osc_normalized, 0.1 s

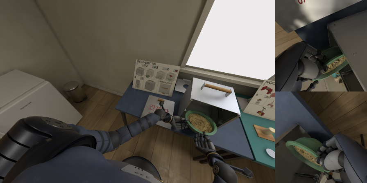R 459 -264 128, 98 21 -5, -3 -9 -100, 0, tips 15 39 124, 23 54 126, 4 53 125, -12 49 120, -27 51 109. L 514 -158 116, 38 -92 7, 2 9 100, 0, tips 19 -38 124, 28 -53 126, 4 -52 124, -12 -49 120, -27 -50 109. Base. Head 25 48. Camera 122 33 733, 60 28 -75, 43 -90 0

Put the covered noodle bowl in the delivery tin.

[0.050, 0.000, -0.036, 0.012, 0.014, 0.000, 1.00, 0.000, 0.000, 0.000, 0.000, 0.000, 0.000, 0.000, 0.000, 0.000, 0.000, 0.000, 0.000, 0.000, 0.000, 0.000, 0.040, 0.001, -0.041, 0.025, 0.028, -0.001, 1.00, -0.002, -0.005, -0.009, 0.000, 0.000, 0.000, 0.000, 0.000, 0.000, 0.000, 0.000, 0.000, 0.000, 0.000, 0.000, 0.000, 0.000, 0.000, 0.000, 0.000]
